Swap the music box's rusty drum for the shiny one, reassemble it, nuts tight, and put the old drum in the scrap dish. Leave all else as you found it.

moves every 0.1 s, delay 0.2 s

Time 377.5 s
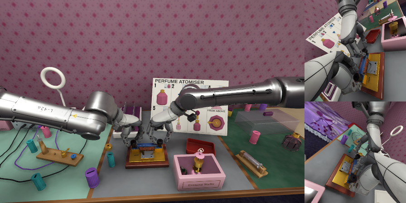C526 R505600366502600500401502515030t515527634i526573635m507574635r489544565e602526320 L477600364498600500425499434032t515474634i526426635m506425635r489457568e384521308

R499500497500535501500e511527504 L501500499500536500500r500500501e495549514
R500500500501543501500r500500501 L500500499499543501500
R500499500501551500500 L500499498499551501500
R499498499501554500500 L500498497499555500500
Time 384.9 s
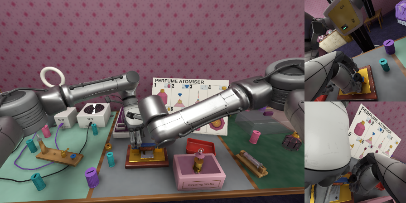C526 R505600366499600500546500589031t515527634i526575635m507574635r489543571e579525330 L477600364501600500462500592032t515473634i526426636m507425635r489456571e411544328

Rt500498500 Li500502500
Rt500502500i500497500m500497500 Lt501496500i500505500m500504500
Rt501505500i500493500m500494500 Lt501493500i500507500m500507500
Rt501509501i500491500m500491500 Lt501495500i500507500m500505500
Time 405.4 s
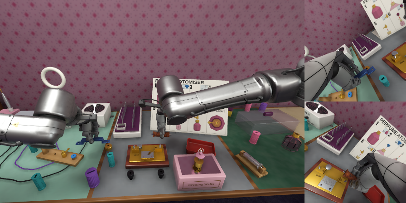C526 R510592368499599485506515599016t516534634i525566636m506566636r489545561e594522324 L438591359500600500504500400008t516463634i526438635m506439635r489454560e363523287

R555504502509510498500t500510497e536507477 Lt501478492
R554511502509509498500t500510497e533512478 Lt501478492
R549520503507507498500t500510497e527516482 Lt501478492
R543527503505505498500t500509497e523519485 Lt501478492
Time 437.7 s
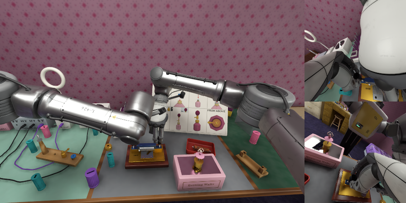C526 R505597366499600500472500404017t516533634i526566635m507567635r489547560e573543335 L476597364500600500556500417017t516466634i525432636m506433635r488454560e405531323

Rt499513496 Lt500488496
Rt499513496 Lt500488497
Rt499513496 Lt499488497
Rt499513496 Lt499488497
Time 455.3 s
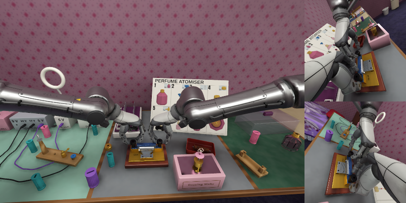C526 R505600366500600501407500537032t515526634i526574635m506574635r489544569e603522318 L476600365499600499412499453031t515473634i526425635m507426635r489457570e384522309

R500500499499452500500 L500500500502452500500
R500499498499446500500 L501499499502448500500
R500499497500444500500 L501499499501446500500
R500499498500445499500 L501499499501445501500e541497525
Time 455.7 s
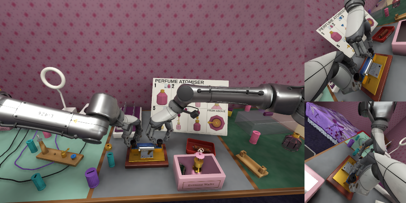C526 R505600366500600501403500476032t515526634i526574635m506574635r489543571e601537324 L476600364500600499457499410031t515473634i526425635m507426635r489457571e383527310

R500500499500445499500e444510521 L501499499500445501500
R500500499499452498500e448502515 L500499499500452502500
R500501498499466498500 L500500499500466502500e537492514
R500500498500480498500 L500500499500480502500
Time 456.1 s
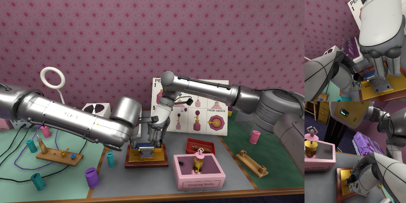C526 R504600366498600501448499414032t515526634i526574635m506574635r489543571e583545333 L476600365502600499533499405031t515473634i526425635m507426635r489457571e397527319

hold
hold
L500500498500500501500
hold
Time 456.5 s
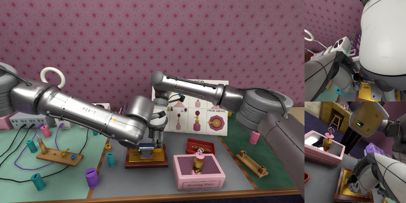C526 R505601366499600500471500404032t515526634i526574635m506574635r489543571e573546335 L476601365500600500555499417031t515473634i526425635m507426635r489457571e407525322

L500499499
Rt500503500i500496500m500497500 Lt500498500i500503500m500503500
Rt501506500i500495500m500495500 Lt501494500i500507500m500506500
Rt501509500i500495500 Lt501491500i500505500m500504500
Rt501504500i500495500m500495500 Lt500497500i500505500m500505500
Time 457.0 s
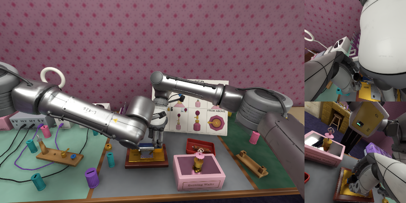C526 R505601366500600500471500404031t515527634i526573635m506574635r489543571e573546335 L476601365500600500555500417030t515473634i526426635m507426635r489457571e407525323

Rt500498500i500495500m500495500 Lt500502500i500505500m500505500
Rt500501500i500499500m501500500 Lt499500500i500501500m499500500
R500500499t501508498i499498499m500499499r500500499 Lt500494499i499502499m500501499r500500499
Rt501513497i499495498m500497498r500500497 Lt501488497i499505498m500504498r500500497
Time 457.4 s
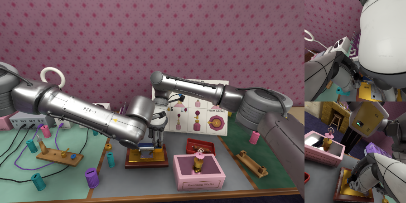C526 R505601366500600500471500404021t515530634i526567636m506567636r489543571e573546335 L476601365500600500555500417020t515469634i526432636m507432636r489457571e407525323

Rt501514496i499493497m499494497 Lt501490497i499505498m500504498
Rt501513497i499493498r500500497 Lt500491498i499506498m500504498r500500497
R500499498500504500500t501513496m500494498r500500497 L500499499500504500500t500492498r500500497
R500499498500511500500t501513496r500500497 L500499499500512500500t500491498i499505499m500504499r500500497
R500499499500525500500t501513496r500500497e520497495 L500499499500525500500t500491498r500500497e478503492
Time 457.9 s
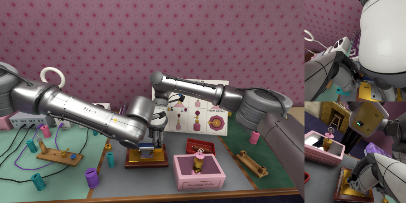C526 R505601366500600500471500404018t516533634i526567635m506567634r489543568e573546335 L476601365500600500555500417018t516467634i526432635m507432635r489457568e407525323

R500499499500541500500t501514496r500501497 L500499499500541499500t500491498r500499497
R501499499500552500500t500513497r500501497e547491484 L500499499500552499500t500490498r500499497e454507479
R501499499500555501500t500513497r500501497 L500499499500556499500t500489497i499506498m500505498r500499497
R501499499501556501500t500513496r500501498e544479478 L500499498500556499500t500487496r500499498e462504477
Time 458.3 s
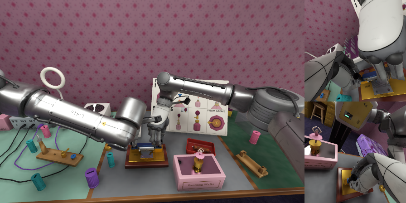C526 R505601366501600500440501420017t516533634i526567635m507567635r489544564e582544333 L476601365499600499523499403018t516467634i525433635m507433635r489456564e398526319

R501499499501555501500t500514496 L500500499500554499500t500487496i499507498m500506498
R501499499501551501500t500513496m500496498r500502499e523465480 L500500499500550499500t500487496r500498499e491484487
R500499499501543502500t500513496e509461484 L500499499500543498500t500488496
R500499499501537502500t500513496 L500499500500537498500t500488496
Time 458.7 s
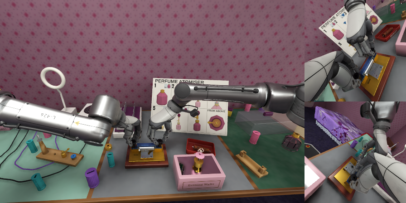C526 R505601366502600500401502487017t516533634i526567635m507567635r489545561e600535324 L476601365498600499447498416017t516466634i525433635m507432635r489455561e383527310

R500499498500535501500t500513496e505492494 L500499500500536499500t500488496e506504505
R500499498500538500500t500513496 L501499500500538500500t500487497i499506498e498536512
R500499499500541501500t500513496e504521504 L501499499500540500500t500487496e499552517
R499499499501545501500t500512496i498492497m500494498 L500499499500545500500t500486496m500504498
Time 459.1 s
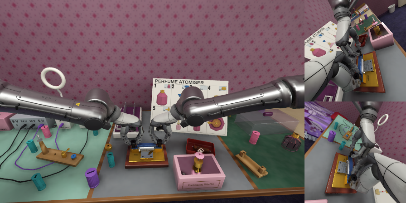C526 R505601366501600500410501543018t516534634i526567635m507567634r489547560e603523319 L476601365500600500409500459017t516467634i526433635m507433635r489453560e384521309

R500499499501550500500t500513497 L500499499499551500500t500486496
R499499500501555500500t500513497i499493498e468504520 L501499499499555500500t500487496
R499499500500557500500t500513497 L501499498499557501500t500487496m500505498
R500499499500556499500t500514496m500496499 L501499498500557501500t500487496e554515527
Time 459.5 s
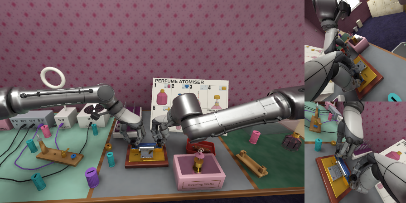C526 R505601366500600500454500589018t516533634i526567635m507567634r489547560e602530322 L476601365500600501402500521017t516467634i526433635m507433635r489453560e387539316

R500499499500556499500t500515495 L501499498500557501500t500486496e557503523
R500498499500544498500t500515496 L501498498499545501500t500486496i499505499
R500498499500523498500t500515496 L501498498499523502500t500486496
Rt500514496 Lt500486496
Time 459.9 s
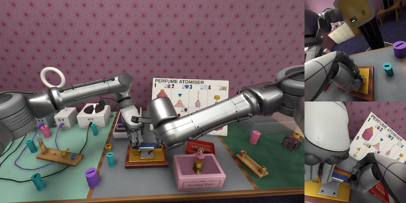C526 R505601366498600500532501595018t516532634i526566635m507566635r489547560e584529329 L476601365501600501448500586017t516467634i526434635m507433635r489453560e406544326

Rt500515495i499495498 Lt500486496
Rt500515495 Lt500486496
R500498499500499499500t500507498i499497499m500498499 L501498498500499501500t500493498i500502499m500502499
R500497499500496500500t500500501i500500501m500499500 L501497498500496501500t500499500i500499500m500500501
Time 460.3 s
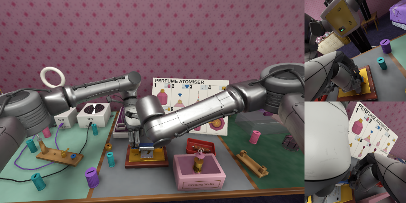C526 R505600366499600500551500586018t516533634i526566635m507567635r489547560e578528331 L476601365501600500466501594017t516467634i526434635m507433635r489453560e412544328

R500496499500483500500t500499500i500501500m500501500e513499496 L500496498500484501500t500501500m500499500
R501497499500464500500e532501490 L500497498501464501500e471494490
R501498499500451500500t500500499i500501499m500501499 L499498498501450501500t500500499i500499500m500499500
R501499498500446500500t500499500i500502500m500501500 L498499498500445500500m500498500e453488478
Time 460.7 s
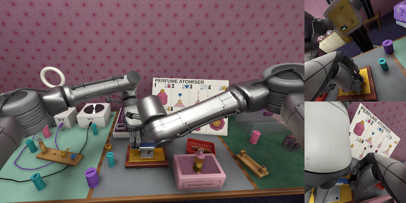C526 R505600366499600500541500591020t515531635i526567636m507568635r489547560e581528330 L477600364500600499457501590020t515469634i526432635m507433635r489453560e410544327

R501499499500444500500t499495500i500505500m500505500 L499499499500445499500t499503500i500495500m500494500
R502500499500444500500i500506500m500506500r500498505e536501481 L499499499500445500500t499504500i500494500m500494500r500502505
R502499499500448501500t500497500i500505500r500497507 L499499499501448500500t499504500r500503507
R501499500500455501500r500497507e510486489 L498499499501455499500t500501500r500503507e484466480
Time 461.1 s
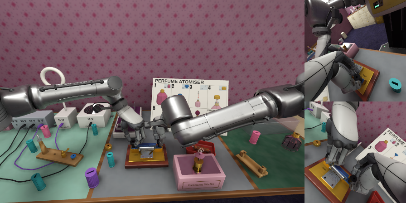C526 R504600366501600500469500595024t515529634i526569635m507570635r489547560e599530323 L477600365499600500407499537024t515471634i526431635m507430635r489453560e392538319

R501499500500460501500r500499506 L499499498501460499500i500499500m500499500r500501506e496460483
R500498501500463501500 L499499499501462500500
R500498501500466501500r500500503e493500505 L500499497501465500500e499485493
R499498500500466500500e497527511 L500500497501466500500r500500501e489516499
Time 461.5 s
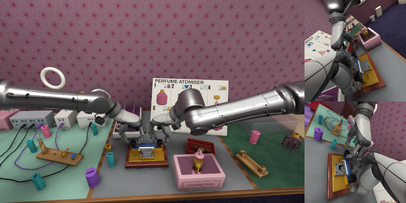C526 R505600366501600500416501554032t515526634i526574635m507575635r489543568e604524319 L476600365499600499404499471032t515474634i526426635m507426635r489457569e385523310

R499500499500462500500e497549516 L500501498501462500500e488533505
R500500499499454500500 L500500500501453500500
R501499499499447500500 L501499500501447500500
R500498498500444500500 L501498500502445500500
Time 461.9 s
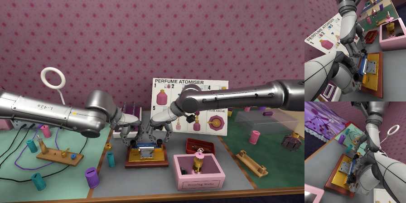C526 R505600367500600501400500506032t515526634i526574635m507575635r489543571e603532322 L476600365499600499432498427032t515474634i526426635m507425635r489457571e382525309

R500499498500444499500e449520524 L500498499501445501500e540497524
R500500498500445498500 L500498499501445501500
R500500498500451498500e447502517 L500499499501451502500
R500502498499464498500 L501500499501465502500
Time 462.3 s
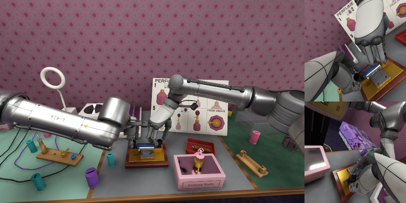C526 R505600366498600501425500434032t515526634i526574635m507575635r489543571e589545330 L476600365501600499502499400032t515474634i526426635m507425635r489457571e392528316

R500501499500478498500 L500501498500479502500
L500500498500490502500
R501500499 L500499499
R501500499500500499500
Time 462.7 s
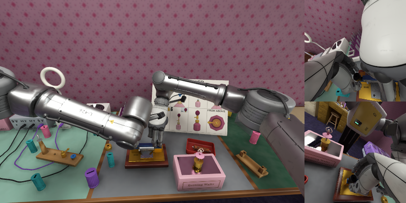C526 R504601366498600500469499405032t515526634i526574635m507575635r489543571e574546335 L476601364501600500553499415032t515474634i526426635m507425635r489457571e405527322

hold
hold
Rt501503500i499498500m500498500 Lt500498500i500503500m500503500
Rt501507500i499495500m500494500 Lt501494500i500505500m500506500
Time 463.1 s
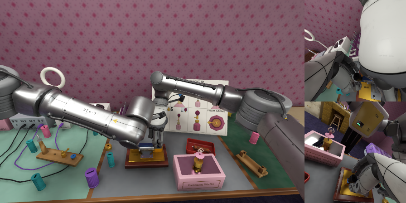C526 R505601366499600500471500404032t515526634i526574635m507575635r489543571e573546335 L476601365500600500555500417032t515474634i526426635m507425635r489457571e407527323

Rt501505500i500492500m500491500 Lt501491500i500505500
Rt501504500i500496500m500496500 Lt501497500i500505500m500505500
Rt500499500i500496500m500496500 Lt500497500i500505500m500505500
Rt500502499i499500500m500499500 Li500501500m500501500
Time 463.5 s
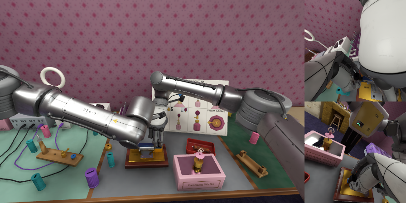C526 R505601366500600500471500404021t515531634i526568635m507568635r489543571e573546335 L476601365499600500555500417021t516468634i526430635m507431635r489457571e407527323

Rt501508498i499497499m499497499r500500498 Lt501492498i499503499m500502499r500500498
Rt501513496i499495498m499495497r500500497 Lt501487496i499505498m500504497r500500497
R500499499500503500500t501513496i499494498m499494497r500500497 L500500499500504500500t501487496i499506498m500505497r500500497
R500499499500511500500t501513497m500494498r500500497 L500499499500511500500t501486496i499508498m500507498r500500497e490498496
R500499499501524500500t500512497i499494498r500500497e520496495 L500499499500523500500t501487496r500500497
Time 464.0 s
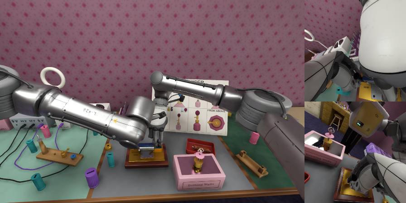C526 R505601366500600500471500404018t516533634i525567635m506567634r489543569e573546335 L476601364499600500555500416018t516466634i526432635m507432635r489456569e407527323

R501498498501539500500t500512497r500500497 L501499499500539499500t501487496r500500497
R501499499500551500500t500512496r500500497e545491485 L500499499500551499500t501486496i499507498r500499497
R501499499500556501500t500512496r500501497 L500499499500556499500t501487497r500499497
R501498499500556501500t500512496r500501497e544481478 L501499499500556499500t501486497r500499497e464503478
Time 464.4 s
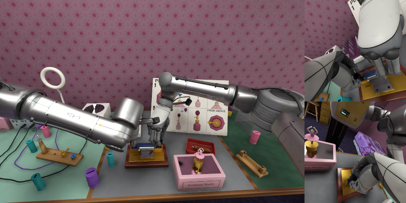C526 R505601366501600501434501424017t516533634i525567635m506566635r489543565e582544333 L476601365499600500516500401017t516466634i526433636m507433635r489456565e398527319

R501499499501555501500t500512497 L501500499500555499500t501487496
R501499499501551501500t500512497r500501498e523462479 L500500498499551499500t501486496r500499498e490484487
R501498499501545502500t500512497 L500500498499544499500t501486496
R501498499501539502500t500512497r500501499 L501499499500538499500t501487496r500499499
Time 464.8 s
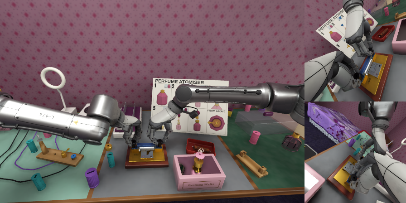C526 R505601366502600500400502494017t516533634i525567635m507566635r489544562e600536324 L476601365499600500440499420017t516466634i526433635m507433635r489455562e383528311

R500499498500536501500t499512496r500502499e506492494 L501499499500537499500t501487496r500499499e506503505
R500499498500538501500t499512497 L501500499500539500500t501487496e500533512
R500499499500541501500t499512497 L501500499500541500500t501487496e501550517
R499499499501545500500t499511497 L501499498499545500500t501486496
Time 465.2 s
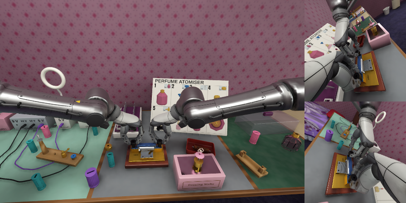C526 R505601366501600499413501549017t516534634i525567635m507566635r489546560e604524319 L476601365499600500406500465017t516466634i526433635m507433635r489454560e383522309

R499499499501551500500t499512497 L501499498499551500500t501486496
R499499499501555500500t499512496 L501499498499555500500t501486496
R500499499500556500500t499512496 L501499497499556501500t501486496e548520528
R499498499500556499500t499513496m500496498 L501499497499557501500t501486496
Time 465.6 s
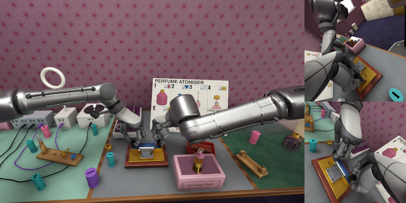C526 R505601366499600500463500593017t516533634i525567635m507566635r489547560e602530322 L476601365500600501405500531017t516467634i526433635m507434635r489454560e387540316

R500498499500557499500t499513497e445495520 L501499498499557501500t501486496e558504522
R499498499500544498500t499513497 L500499498499545501500t501486496i498506498
R499498498500523498500t499514496m500497499 L500498497500523502500t501485496m499505498
Rt499513496 L500499497500507502500t501486496
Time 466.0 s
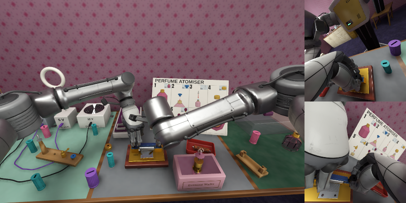C526 R505601366498600500541501591018t516532634i525566634m506566634r489547560e584529329 L477601365502600500456501590017t516467634i526433635m507434635r489454560e407545326

Rt498513496 Lt501486496
Rt498512496m500495498 L500499498t501486496
Rt498512496 Lt501486496
R500498499500498499500t499506498i500497499m500498499 L500498498500499501500t501493498i500503499m500502499
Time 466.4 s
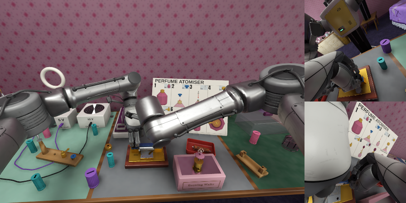C526 R505601366499600500551500586018t516533634i525567635m506566635r489547560e578529331 L476601365501600500467500594017t516467634i525434635m506434635r489454560e412545328

R500496499500495500500t500500501i500501500m500501500 L500497498500496501500t500501500i500501500m500501500
R500496499500483500500t500499500 L500496498500483501500i500499500m500499500e489496496
R500497499500464500500m500501500 L500497498500464501500e471495490
R501499499500451499500t500500499i500501500 L499498498500450501500t500500499i500499500m500498500
